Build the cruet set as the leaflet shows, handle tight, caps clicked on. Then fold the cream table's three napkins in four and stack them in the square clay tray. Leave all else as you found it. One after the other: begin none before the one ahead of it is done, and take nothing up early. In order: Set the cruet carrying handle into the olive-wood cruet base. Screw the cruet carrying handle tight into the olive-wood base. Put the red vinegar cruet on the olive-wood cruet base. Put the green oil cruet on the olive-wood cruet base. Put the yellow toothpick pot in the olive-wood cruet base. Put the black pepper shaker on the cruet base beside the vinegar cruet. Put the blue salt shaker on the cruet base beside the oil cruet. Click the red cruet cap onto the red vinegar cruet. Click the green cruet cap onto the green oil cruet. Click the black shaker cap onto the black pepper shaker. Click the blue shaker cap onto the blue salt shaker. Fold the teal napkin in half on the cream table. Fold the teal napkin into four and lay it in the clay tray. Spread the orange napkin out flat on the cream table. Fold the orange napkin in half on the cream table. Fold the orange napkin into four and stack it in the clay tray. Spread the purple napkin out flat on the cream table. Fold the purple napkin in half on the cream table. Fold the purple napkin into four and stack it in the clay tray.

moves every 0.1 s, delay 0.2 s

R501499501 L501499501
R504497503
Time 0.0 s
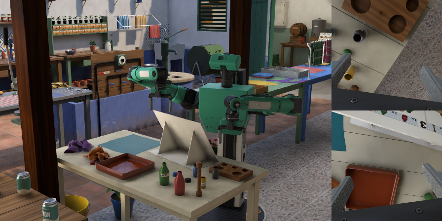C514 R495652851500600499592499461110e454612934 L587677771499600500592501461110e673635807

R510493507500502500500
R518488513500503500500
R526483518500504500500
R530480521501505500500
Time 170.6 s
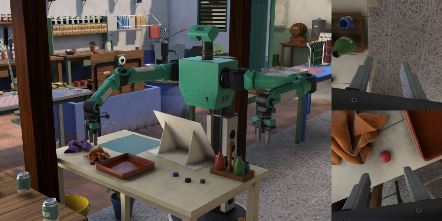C514 R398698831501600501553500415053e433614912 L626673761500600500564500423044e695609824

R500528501 L505498492
R500519501 L504498495500501500500
R500509502 L502498498500501500500
R501503502500501500497
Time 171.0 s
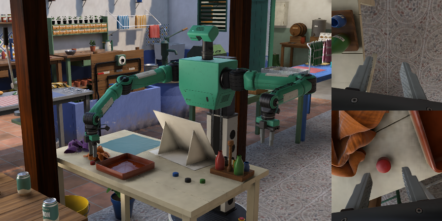C514 R397714830500600500553500415048e437625908 L629672756500600500561500421044e694609823

R500499502500501500497 L500499502
hold
hold
hold
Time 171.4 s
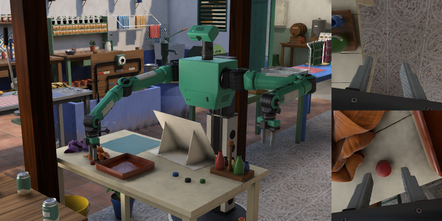C514 R397717830500600500553500415045e438627907 L629672755500600500560500420044e694609822

hold
hold
R500498502
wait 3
R500500502
R500502502
R500504503
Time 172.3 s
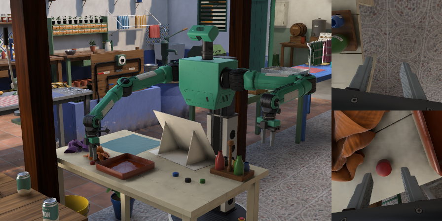C514 R397717830500600500553500415045e438627907 L629672755500600500560500420044e694609822

R500505503499499500500
R499505503
R499505503
R500505503
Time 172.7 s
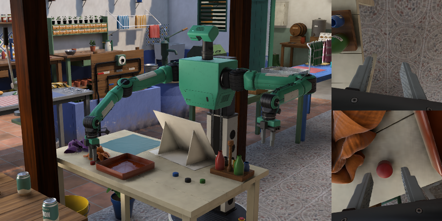C514 R397719830500600500553500415045e438628907 L629672755500600500560500420044e694609822

R500505503
R500505502
R500505502
R500505502500500500497
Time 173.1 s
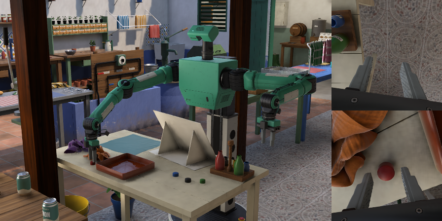C514 R396721831500600500553500415045e438630907 L629672755500600500560500420044e694609822

R500504502500500500497
R501505502
R501505502
R501504502
